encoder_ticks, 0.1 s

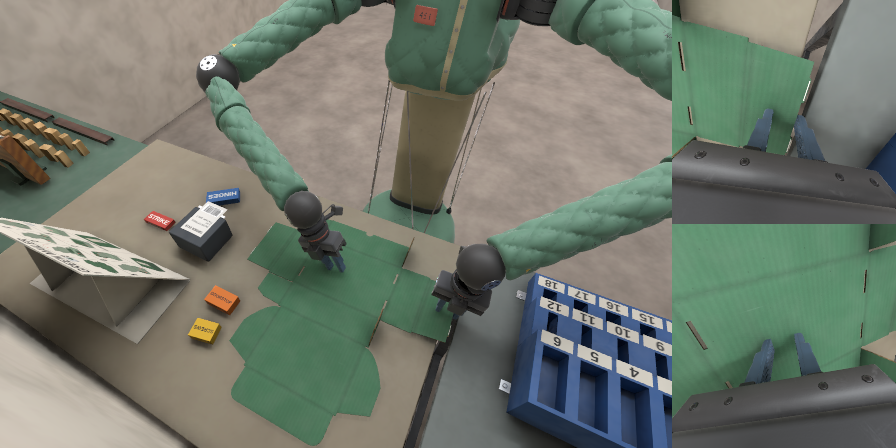R joints 69 36 -92 96 -97 59 -122, 770 -43 21, 1 37 -93, 1 93 37, 30. L joints 87 46 -114 98 87 -61 51, 774 261 29, 0 -7 -100, 1 100 -7, 31. Torso joints 749. Base. Camera 1186 187 781, -56 -30 -77, -43 90 -3
2838,2460,1003,3137,940,2718,663,30,3040,2574,748,3158,3033,1353,2633,31,749,0,0,2048

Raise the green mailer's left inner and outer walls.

2830,2459,1003,3132,942,2708,656,30,3060,2570,754,3174,3048,1341,2645,30,749,0,0,2048
